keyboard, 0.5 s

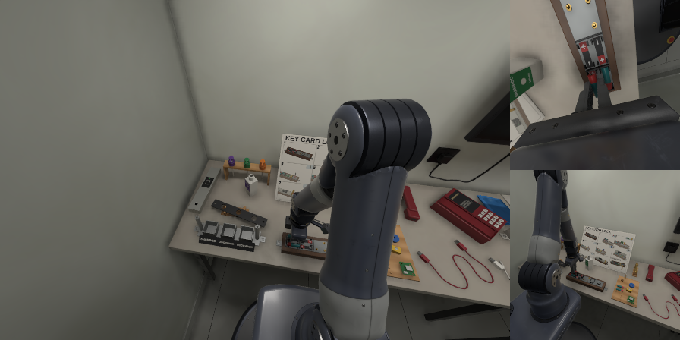R 149 705 313, 0 100 0, -16 0 -99, 12. Base. Camera 768, 0 73 68, 100 0 0

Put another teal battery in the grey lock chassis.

> f16 x12
